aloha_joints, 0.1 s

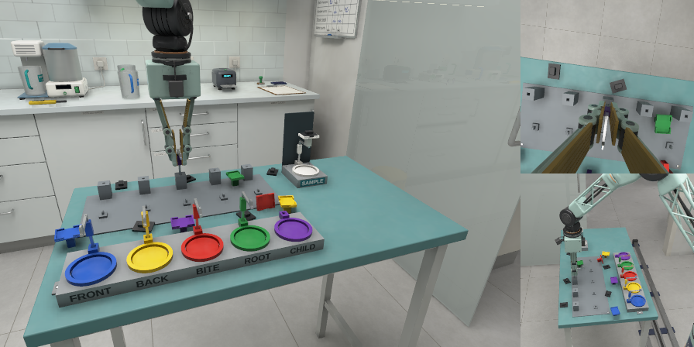R joints 34 36 99 2 44 -35, 681 -438 94, 2 1 -100, -1 -100 -1, 11. Torso joints 72. Base. Camera -153 -353 411, 85 -33 -41, -35 -94 2
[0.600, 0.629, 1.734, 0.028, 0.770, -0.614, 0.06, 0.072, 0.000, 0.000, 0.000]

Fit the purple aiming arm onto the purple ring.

[0.600, 0.595, 1.709, 0.027, 0.829, -0.612, 0.05, 0.072, 0.000, 0.000, 0.000]
